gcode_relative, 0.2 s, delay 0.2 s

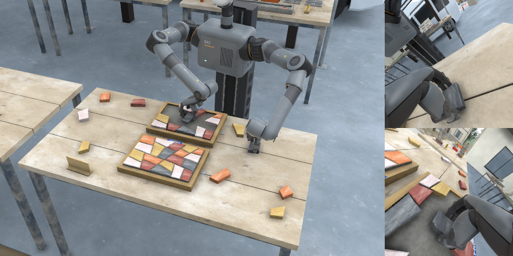R 414 -18 17, 0 0 -100, 5 -100 0, 42, tips 17 16 124, 26 75 125, 6 75 125, -14 43 57. L 430 364 -4, -1 1 -100, 91 41 0, 57, tips 16 -10 124, 27 -83 125, 6 -83 125, -13 -40 62. Base. Camera 1748 786 1190, -67 -39 -63, -50 86 0

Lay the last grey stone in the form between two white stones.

T1 G91 G1 X0.3 Y0.3 Z1.9 A0.0 B0.0 C0.0 S43.9
T1 M100 (thumb) -0.5 -9.8 1.0
T1 M100 (index) 0.0 5.2 0.5
T1 M100 (middle) 0.0 5.1 1.0
T2 G91 G1 X-0.9 Y-12.3 Z18.0 A0.0 B0.0 C4.2 S41.9
T2 M100 (ring) 0.0 0.0 -1.0
